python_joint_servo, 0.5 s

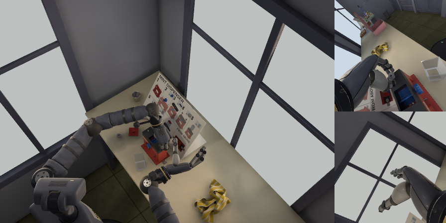R joints 140 51 -106 126 -152 85 7, 545 -204 552, 89 39 23, 40 -92 0, 96, tips 15 -12 123, 21 106 124, 4 106 125, -13 107 122, -28 104 102. L joints 90 14 -77 54 116 -86 -65, 601 12 173, 0 0 -100, 28 96 0, 23, tips 13 -27 124, 24 -64 125, 6 -64 125, -10 -42 56, -22 -41 51. Torso joints 665. Base. Camera 68 -523 1686, 40 36 -84, 67 -74 0
right.servo_j([2.439, 0.895, -1.849, 2.204, -2.653, 1.484, 0.122])
right.gripper.move(0.096)
right.move_thumb(0.015, -0.012, 0.123)
right.move_index(0.021, 0.106, 0.124)
right.move_middle(0.004, 0.106, 0.125)
right.move_ring(-0.013, 0.107, 0.122)
right.move_little(-0.028, 0.104, 0.102)
left.servo_j([1.576, 0.241, -1.338, 0.936, 2.021, -1.494, -1.135])
left.gripper.move(0.023)
left.move_thumb(0.013, -0.027, 0.124)
left.move_index(0.024, -0.064, 0.125)
left.move_middle(0.006, -0.064, 0.125)
left.move_ring(-0.010, -0.042, 0.056)
left.move_little(-0.022, -0.041, 0.051)
torso.move(0.665)
base.move(0.000, 0.000, 0.000)

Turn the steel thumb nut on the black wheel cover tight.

right.servo_j([2.434, 0.894, -1.834, 2.197, -2.648, 1.484, 0.111])
left.servo_j([1.709, 0.470, -1.572, 1.489, 1.606, -1.008, 0.137])
left.gripper.move(0.031)
left.move_thumb(0.014, -0.024, 0.124)
left.move_index(0.024, -0.070, 0.125)
left.move_middle(0.006, -0.070, 0.125)
left.move_ring(-0.010, -0.040, 0.062)
left.move_little(-0.022, -0.039, 0.056)
torso.move(0.663)
